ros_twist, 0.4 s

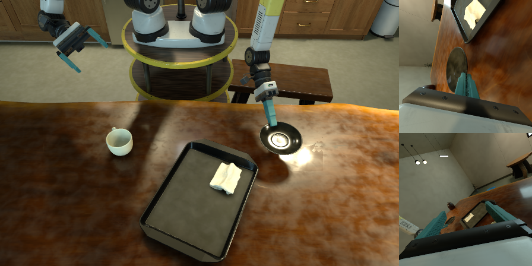R 536 -261 318, 72 69 -7, 62 -68 -38, 110. L 609 371 88, 79 21 -57, -56 -14 -82, 4. Camera 1364 93 874, -67 1 -75, -1 100 1

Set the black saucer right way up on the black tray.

right_twist: {linear: {x: 0.000, y: -0.001, z: 0.000}, angular: {x: 0.00, y: 0.00, z: 0.00}}
right_gripper: {position: 0.110}
left_twist: {linear: {x: 0.156, y: -0.173, z: 0.000}, angular: {x: 0.01, y: 0.00, z: -0.18}}
left_gripper: {position: 0.000}
